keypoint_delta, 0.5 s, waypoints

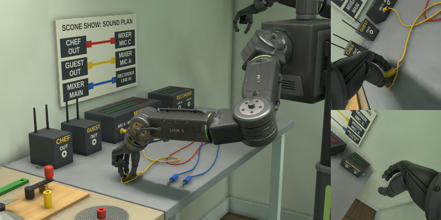R 318 174 2042, -15 98 9, -83 -17 53, 25, tips 13 21 104, 20 58 105, 6 59 105, -8 34 55, -18 33 50. L -110 519 1297, -8 100 -5, 56 0 -83, 25, tips 13 -21 104, 20 -58 106, 5 -58 105, -9 -34 55, -18 -33 50. Base. Camera 533, 0 25 97, 100 1 0

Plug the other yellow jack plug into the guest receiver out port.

R500500500503501498496499502t500500500i500500500m500500500r499501500l500500500 L505499500483499509500499483t500493500i499511500m500508500r500500500l500500499 B500500500
